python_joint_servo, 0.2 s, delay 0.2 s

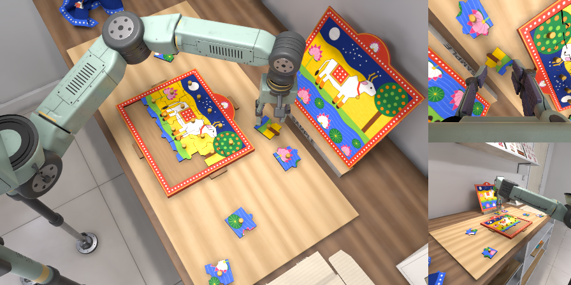R joints -28 106 89 76 75 95 75, 811 -108 900, -1 0 -100, -84 55 1, 50. Torso joints 592. Base. Camera 406 -505 1764, 24 41 -88, 87 -50 0
arm.servo_j([-0.496, 1.846, 1.560, 1.320, 1.303, 1.657, 1.315])
arm.gripper.move(0.050)
torso.move(0.592)
base.move(0.000, 0.000, 0.000)

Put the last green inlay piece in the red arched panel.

arm.servo_j([-0.497, 1.836, 1.568, 1.329, 1.315, 1.642, 1.311])
arm.gripper.move(0.024)
